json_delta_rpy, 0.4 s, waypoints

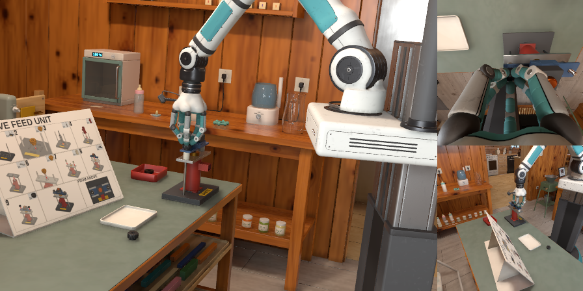R 506 -260 199, 0 0 -100, -95 -32 0, 16, tips 0 -16 146, 15 -5 147, 10 13 147, -8 13 146, -14 -5 146. Camera 312 1421 565, 6 -97 -22, -99 -7 8

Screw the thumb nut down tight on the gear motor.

{"arm": {"position": {"x": -0.1, "y": 1.2, "z": -2.8}, "rotation": {"roll": 0.0, "pitch": 0.0, "yaw": -35.8}, "grip": 0.12, "thumb": {"thumb_x": 0.0, "thumb_y": -0.1, "thumb_z": 0.0}, "index": {"index_x": -0.8, "index_y": -0.5, "index_z": -0.4}, "middle": {"middle_x": -0.2, "middle_y": -0.3, "middle_z": -0.2}, "ring": {"ring_x": -4.9, "ring_y": 2.0, "ring_z": 2.0}, "little": {"little_x": -4.0, "little_y": -3.2, "little_z": 2.0}}}
